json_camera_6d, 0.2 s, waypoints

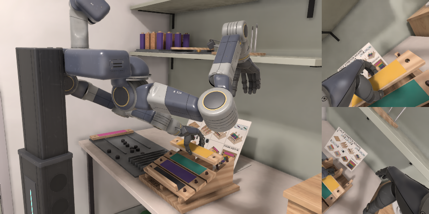R 295 -55 990, -2 98 21, 66 -15 74, 96, tips 15 -12 123, 21 106 124, 4 106 125, -13 107 122, -28 104 102. L 155 184 1192, 28 87 41, -78 45 -44, 49, tips 15 -14 124, 23 -77 125, 6 -77 125, -10 -43 56, -22 -41 51. Base. Camera 604, 2 -98 -21
{"right": {"position": [0.295, -0.055, 0.990], "rotation": [-0.753, -0.157, 0.639, 0.657, -0.147, 0.739], "gripper": 0.096, "thumb": [0.015, -0.012, 0.123], "index": [0.021, 0.106, 0.124], "middle": [0.004, 0.106, 0.125], "ring": [-0.013, 0.107, 0.122], "little": [-0.028, 0.104, 0.102]}, "left": {"position": [0.155, 0.184, 1.192], "rotation": [0.566, 0.193, -0.802, -0.776, 0.453, -0.439], "gripper": 0.049, "thumb": [0.015, -0.014, 0.124], "index": [0.023, -0.077, 0.125], "middle": [0.006, -0.077, 0.125], "ring": [-0.010, -0.043, 0.056], "little": [-0.022, -0.041, 0.051]}, "base": [0.000, 0.000, 0.000]}

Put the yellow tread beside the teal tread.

{"right": {"position": [0.294, -0.056, 0.991], "rotation": [-0.754, -0.156, 0.639, 0.657, -0.146, 0.740], "gripper": 0.096, "thumb": [0.015, -0.012, 0.123], "index": [0.021, 0.106, 0.124], "middle": [0.004, 0.106, 0.125], "ring": [-0.013, 0.107, 0.122], "little": [-0.028, 0.104, 0.102]}, "left": {"position": [0.161, 0.188, 1.192], "rotation": [0.561, 0.189, -0.806, -0.776, 0.459, -0.433], "gripper": 0.033, "thumb": [0.016, -0.033, 0.121], "index": [0.023, -0.069, 0.124], "middle": [0.006, -0.069, 0.123], "ring": [-0.011, -0.042, 0.057], "little": [-0.021, -0.041, 0.052]}, "base": [0.000, 0.000, 0.000]}
